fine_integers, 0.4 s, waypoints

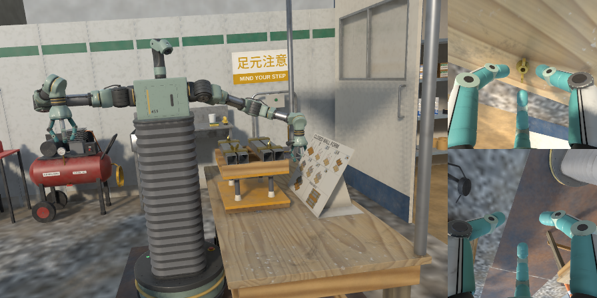R 347 -429 313, 0 0 -100, 17 98 0, 56, tips 0 -36 146, 31 18 146, -31 18 146. L 2 766 17, 0 0 -100, -57 -82 0, 43, tips 0 30 147, 25 -14 147, -25 -15 147. Base. Camera 1925 112 537, -97 10 -21, 12 99 -7
34676,-42914,31294,-2747,-31286,45,5582,0,-3575,14641,3111,1766,14615,-3114,1847,14612,236,76638,1684,-29935,9447,-16,4298,0,2996,14670,2549,-1446,14680,-2534,-1452,14665,0,0,0

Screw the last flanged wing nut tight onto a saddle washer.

34663,-42923,31296,-2746,-31287,31,5600,0,-3538,14625,3116,1770,14609,-3124,1845,14617,38,76808,642,-26227,17269,-19,4347,0,3029,14714,2580,-1462,14690,-2566,-1461,14674,1,-2,-1
